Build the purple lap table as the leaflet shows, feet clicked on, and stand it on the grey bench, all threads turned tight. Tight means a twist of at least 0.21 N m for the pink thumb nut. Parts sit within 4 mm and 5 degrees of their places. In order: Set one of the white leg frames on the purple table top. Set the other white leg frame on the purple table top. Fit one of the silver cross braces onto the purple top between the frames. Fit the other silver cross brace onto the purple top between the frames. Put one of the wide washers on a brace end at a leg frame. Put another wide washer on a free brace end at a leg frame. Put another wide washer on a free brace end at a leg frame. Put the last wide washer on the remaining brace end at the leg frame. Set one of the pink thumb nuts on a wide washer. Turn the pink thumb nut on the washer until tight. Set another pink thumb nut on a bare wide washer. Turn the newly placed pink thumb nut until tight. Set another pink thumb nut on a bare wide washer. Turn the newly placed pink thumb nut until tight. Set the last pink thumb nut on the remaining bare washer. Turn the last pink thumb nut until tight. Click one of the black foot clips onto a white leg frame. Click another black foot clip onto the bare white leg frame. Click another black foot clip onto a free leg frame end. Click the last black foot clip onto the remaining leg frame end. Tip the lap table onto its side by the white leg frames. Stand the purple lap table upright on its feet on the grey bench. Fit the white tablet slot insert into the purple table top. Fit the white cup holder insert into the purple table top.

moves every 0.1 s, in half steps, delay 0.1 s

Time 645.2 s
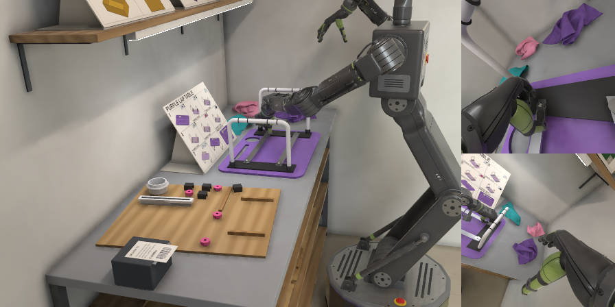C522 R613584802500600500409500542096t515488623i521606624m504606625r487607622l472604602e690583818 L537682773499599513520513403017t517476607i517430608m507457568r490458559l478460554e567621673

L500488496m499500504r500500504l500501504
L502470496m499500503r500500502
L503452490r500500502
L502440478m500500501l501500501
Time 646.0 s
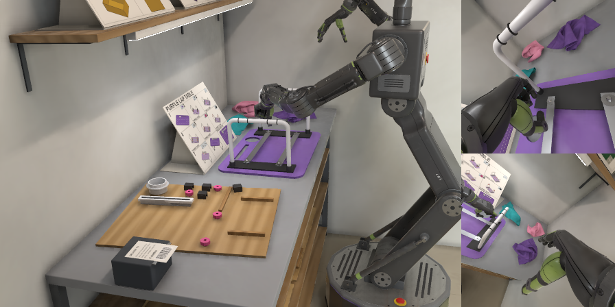C522 R613584802500600500409500542096t515488623i521606624m504606625r487607622l472604602e690583818 L534667760498599512521512403018t517476606i517430608m506457574r490460566l479461559e559618655

L469494443
L481500472498500502500
L493504493
L500504504
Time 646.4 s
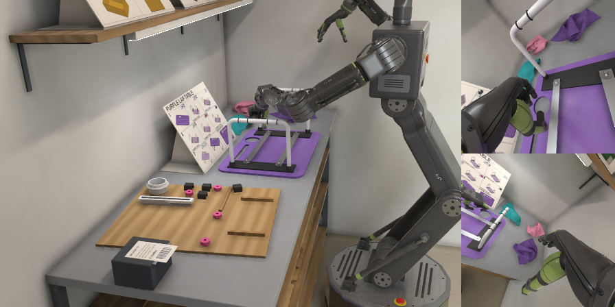C522 R613584802500600500409500542096t515488623i521606624m504606625r487607622l472604602e690582818 L528667750497599511522512403018t517476606i517430608m506457574r490460566l479461559e557617649

L504502504
hold
hold
hold
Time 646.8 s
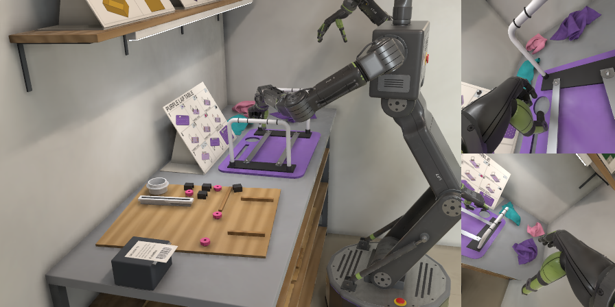C522 R613584802500600500409500542096t515488623i521606624m504606625r487607622l472604602e690583818 L529668751497599511522511403018t517476606i517430608m506457574r490460566l479461559e558618650

hold
Lt500500501i499499502
Lt501505509i498492511
Lt501518517i498479517
Lt501529515i499472513
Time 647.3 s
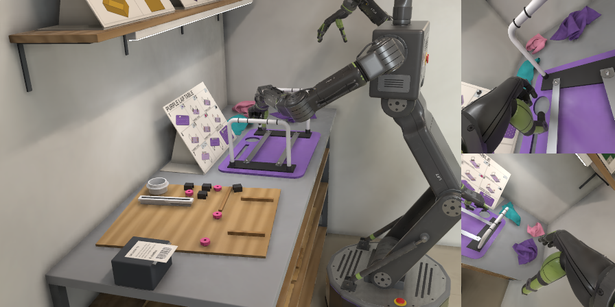C522 R613584802500600500409500542096t515488623i521606624m504606625r487607622l472604602e690583818 L529668751497599511522511403029t518482616i515420619m506457574r490460566l479461559e558618650

Lt498529507i500477505
Lt498518501i500487500
Lt498508499i501493499
Lt499503499
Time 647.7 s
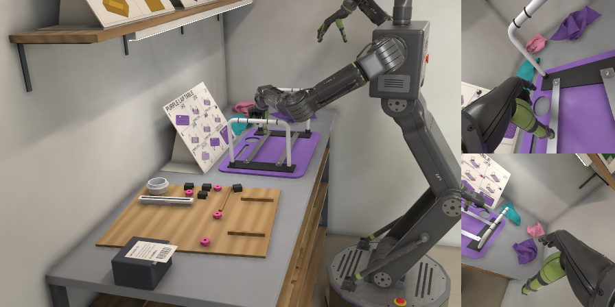C522 R613584802500600500409500542096t515488623i521606624m504606625r487607622l472604602e690583818 L529668751497599511522511403070t516511623i515395624m506457574r490460566l479461559e558618650

hold
L497498488t499485501i499511502
L491496469t499483502i499512502
L481490446t500484501i500513501
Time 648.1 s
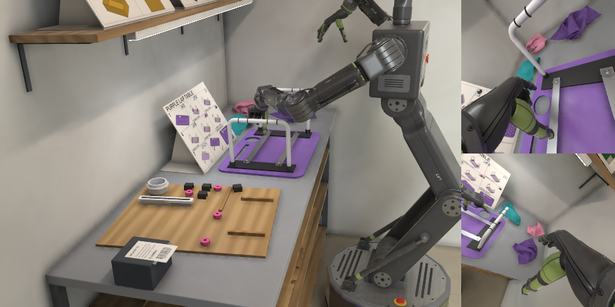C522 R613585803500600500409500542096t515488623i521606624m504606625r487607622l472604602e690583818 L528668749497599511522511403055t515500624i515404626m506457574r490460566l479461559e557618647

L471480423498498500500t500488500i500511500
L466466412t500488500i500510500
L464450412498498502500t500492500i500511500e487466428
L465434418498498502500t500495500i500511500
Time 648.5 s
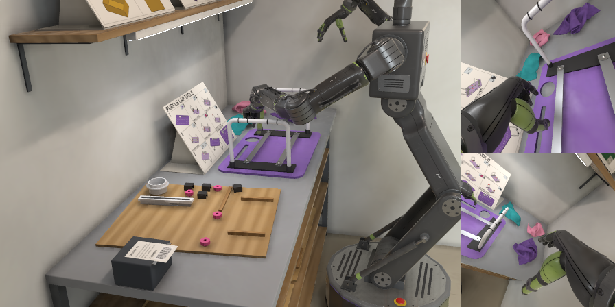C522 R613584802500600500409500542096t515488623i521606624m504606625r487607622l472604602e690583818 L520661731495599510523510403034t515486625i515417626m506457574r490460566l479461559e555613632

L467426423496498502500t500497500i500509500
L467422427496498502500
L466420429496496502500t500498500
L466420429496496502500t500501500i500502500
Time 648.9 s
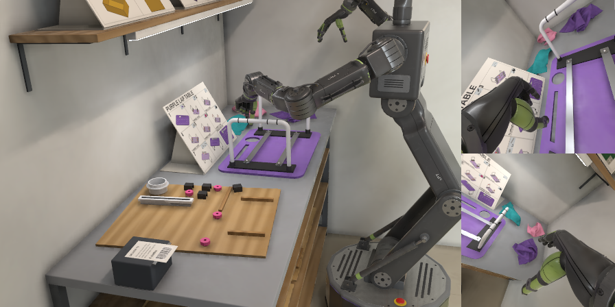C522 R613584802500600500409500542096t515488623i521606624m504606625r487607622l472604602e690583818 L513644714493600507525508403027t515483625i515425626m506457574r490460566l479461559e554604620

L464422428496496502500t500495499i500507499m500500499r500500498l500500499
L465426424496498502500t500498500i500501500m500500501r499500500l500500501
L463432420496498502500t500498500i500499500m500500501
L460444414496496502500r500500501l500500501
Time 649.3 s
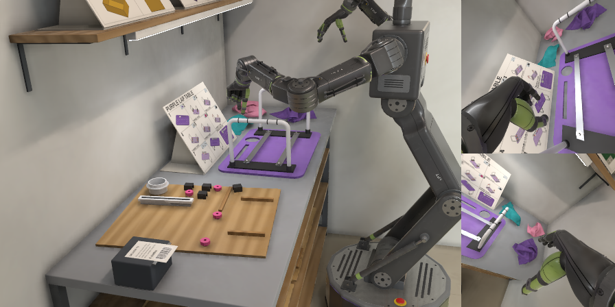C522 R613584802500600500409500542096t515488623i521606624m504606625r487607622l472604602e690583818 L504628698492600503527506404024t515481624i515427626m506457574r490460566l479461560e554596611

L458460408496496504500
L459484402e516478457
L461508400498498502500
L465530402496496502500
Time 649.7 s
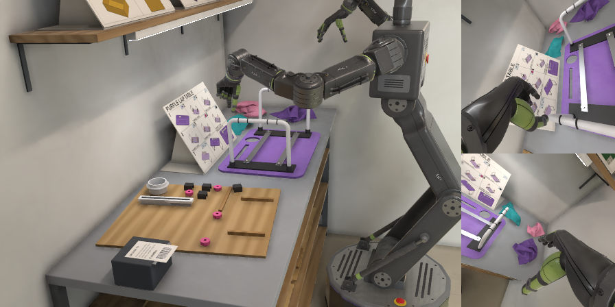C522 R613584802500600500409500542096t515488623i521606624m504606625r487607622l472604602e690583818 L495624677490599501529504404025t515481624i515426626m506457575r490460566l479461560e558592601

L469548407496498502500
L472560413498498502500
L477566420498498502500
L481572422
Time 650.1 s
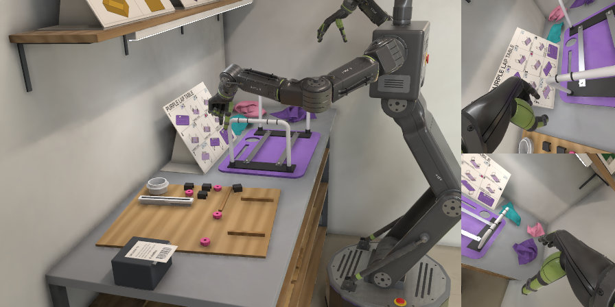C522 R613584802500600500409500542096t515488623i521606624m504606625r487607622l472604602e690583818 L488637657489599499530502405025t515481624i515426626m506457575r490460566l479461560e563595595

L483576424498498502500
L485580426
L487580428498498502500
L488580435498500502500
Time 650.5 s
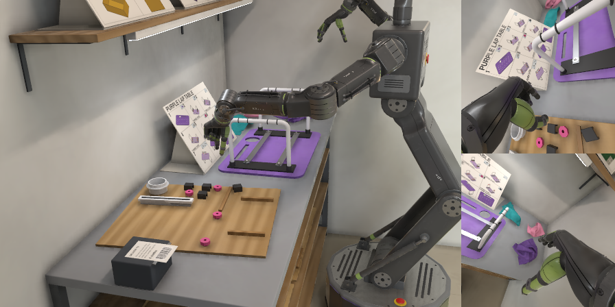C522 R613584802500600500409500542096t515488623i521606624m504606625r487607622l472604602e690583818 L484655641488599498532502405025t515481624i515426626m506457575r490460566l479461560e566600594

L491578443498500502500
L494566457
L496546476498500502500
L499528490
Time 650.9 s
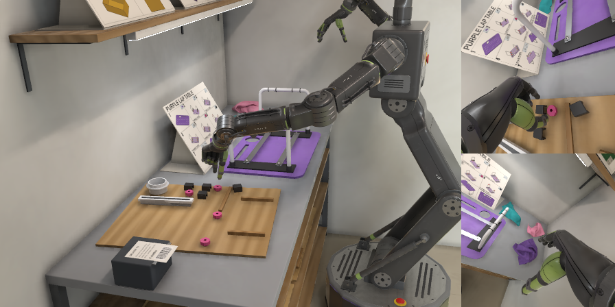C522 R613584802500600500409500542096t515488623i521606624m504606625r487607622l472604602e690583818 L482670631487599497532501405025t515481624i515426626m506457575r490460566l479461560e565605598

L502516496
L502506498
hold
L502498500
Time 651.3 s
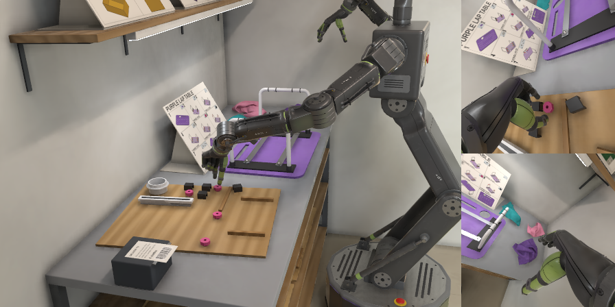C522 R613584802500600500409500542096t515488623i521606624m504606625r487607622l472604602e690583818 L482673631487599497532501405025t515481624i515426626m506457575r490460566l479461560e565607599

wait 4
L502496502
hold
hold
hold
L502512500
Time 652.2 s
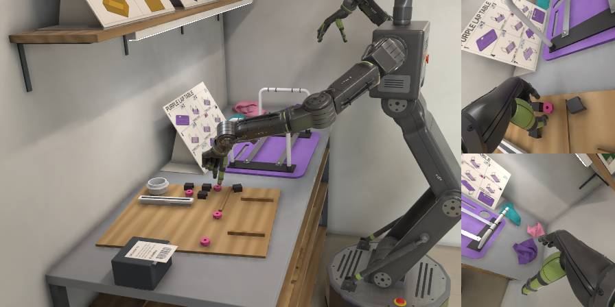C522 R613584802500600500409500542096t515488623i521606624m504606625r487607622l472604602e690583818 L482673631487599497532501405025t515481624i515426626m506457575r490460566l479461560e565607599

L502528500
L504530500
L502522500
L502516500
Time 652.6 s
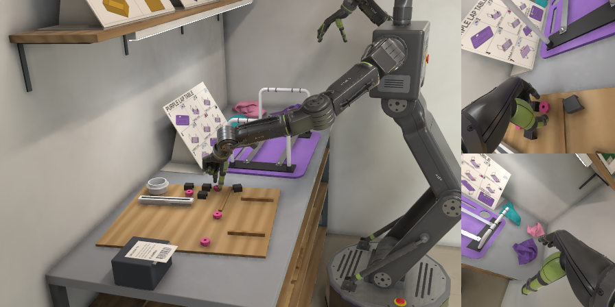C522 R613584802500600500409500542096t515488623i521606624m504606625r487607622l472604602e690583818 L483678631487599497532501405025t515481624i515426626m506457575r490460566l479461560e564609602

L502508498
L502502498
L502500500
hold
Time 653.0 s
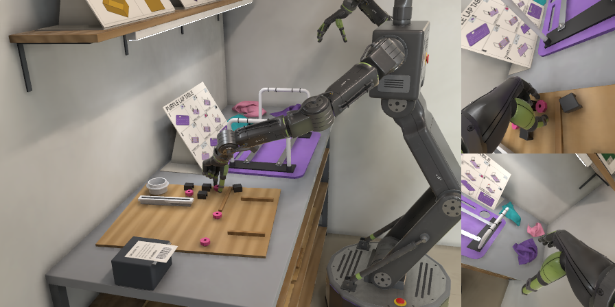C522 R613584802500600500409500542096t515488623i521606624m504606625r487607622l472604602e690583818 L483681631487599497532501405025t515481624i515426626m506457575r490460566l479461560e564610603

hold
Lt500494500i500507500
Lt500487500i500513500
Li500513500
Lt500490500i500507500
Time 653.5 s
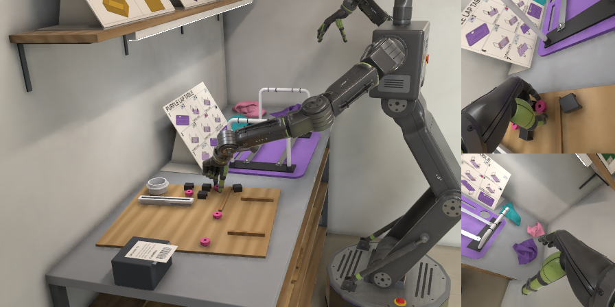C522 R613584802500600500409500542096t515488623i521606624m504606625r487607622l472604602e690583818 L482681631487599497532501405015t515474625i515433626m506457575r490460566l479461560e564610603

Lt501497499i501506498m500500499r500500499l500500499
Lt501493497i502510496m500500497r500500497l500500498
Lt501489496i502514495l501500497
Li501512496m500500497r500500497
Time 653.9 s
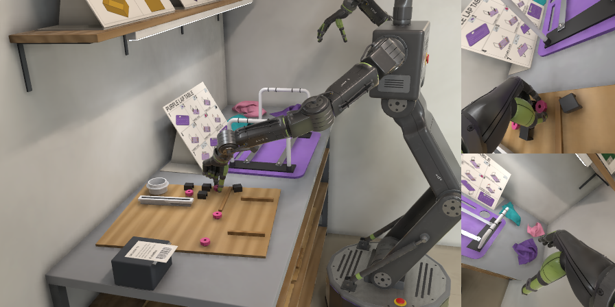C522 R613584802500600500409500542096t515488623i521606624m504606625r487607622l472604602e690583818 L483681631487599497532501405014t515475625i515435625m506457573r490460565l478461559e564610603

Lt500486497i501511497m500500497r500500497l501499497
Lm500500497r500500497
Lt500487497m500500497r500500497l501500498
L502494500i502512497m500500497r500500497l500500498
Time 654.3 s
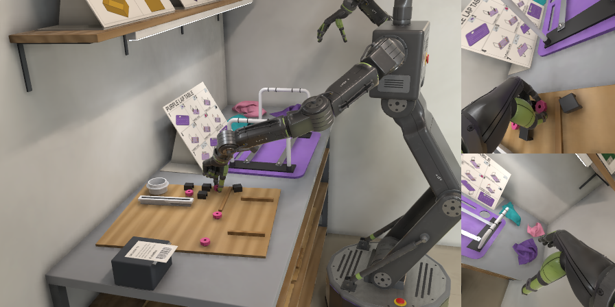C522 R613584802500600500409500542096t515488623i521606624m504606625r487607622l472604602e690583818 L483681631487599497532501405013t515474624i515435625m506456569r490460561l479460555e564610603

L502482500e499486490
L504466500m500500497r500499497l500500498
L508448505500498500500
L513436511500494500500m500500497l500499498
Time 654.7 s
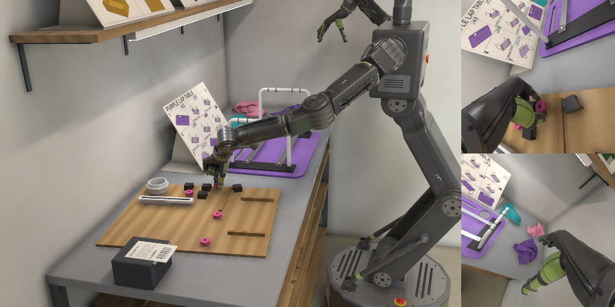C522 R613584802500600500409500542096t515488623i521606624m504606625r487607622l472604602e690583818 L483676631487599497532501405013t515474624i515435625m506456566r490459558l479460553e565606598

L524424524498490500500
L535414537498486500500m500499498r499499499
L542410548494484499500
L547412553490482499500m500499499r499499499l500499499
